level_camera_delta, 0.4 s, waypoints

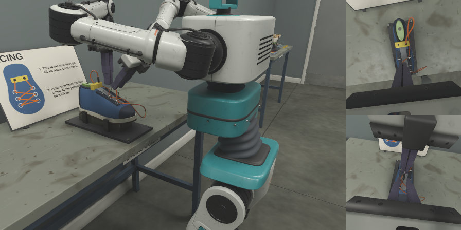R -202 259 951, -59 72 36, 53 1 85, 20. L -242 251 976, -2 100 1, 52 0 85, 2. Base. Camera 1301, 0 37 93, 100 -1 0

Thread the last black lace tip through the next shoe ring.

R492510505500500499493 L500500499500500500498 B500500500
